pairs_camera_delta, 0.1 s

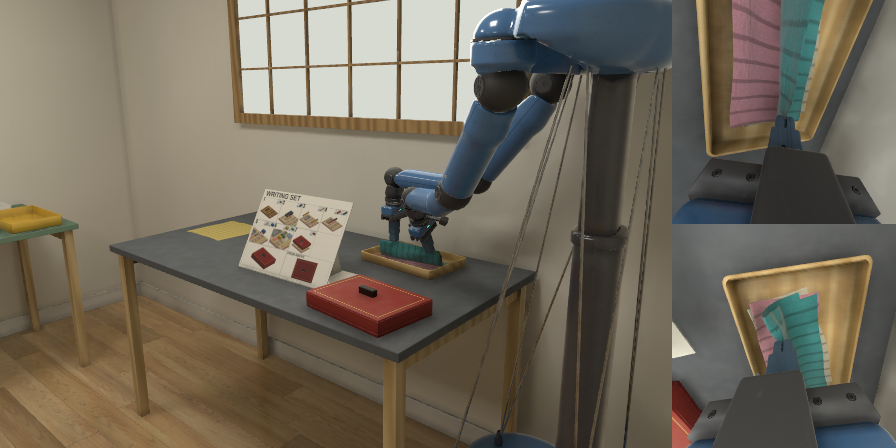R 213 50 2082, 2 97 25, 69 -19 69, 2. L 326 87 1983, 33 77 54, 61 -61 51, 2. Base. Camera 654, -2 -97 -25

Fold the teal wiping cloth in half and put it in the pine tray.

R: position x=+11 y=-18 z=+6 rotation rx=+0.0 ry=+0.5 rz=+0.1 grip=-1 | L: position x=+10 y=-18 z=+5 rotation rx=+1.6 ry=+1.3 rz=-1.1 grip=-2 | base forward=+0 left=+0 turn_left=+0.0
